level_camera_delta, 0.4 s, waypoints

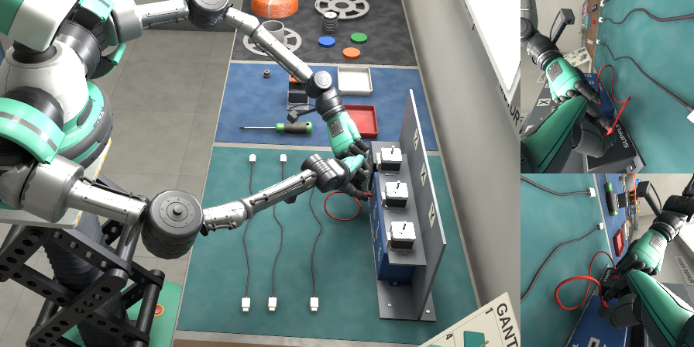R 235 921 916, 65 76 -2, 3 1 100, 0, tips 16 37 124, 17 56 125, 6 45 63, -10 43 56, -22 42 51. L 242 924 1016, 66 74 -9, 12 1 99, 0, tips 17 -36 124, 17 -55 126, 6 -45 62, -10 -43 56, -22 -42 51. Base. Camera 1840, 0 68 73, 100 0 0

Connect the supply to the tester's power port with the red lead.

R504501498500500500501t502530486i505470484m500500500r500499501l500500500 L513499503500499499500t503471486i506530484m500500500r500500500l500500500 B500500500
